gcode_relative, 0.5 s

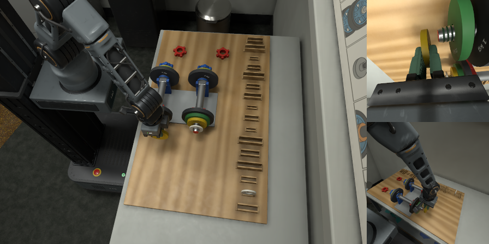R 372 -181 123, 1 0 -100, 3 100 0, 10. Base. Camera 575 -585 1006, -12 45 -89, 99 12 -7

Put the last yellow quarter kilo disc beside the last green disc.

G91 G1 X-17.8 Y8.8 Z0.0 A-0.1 B0.6 C0.0 S0.0
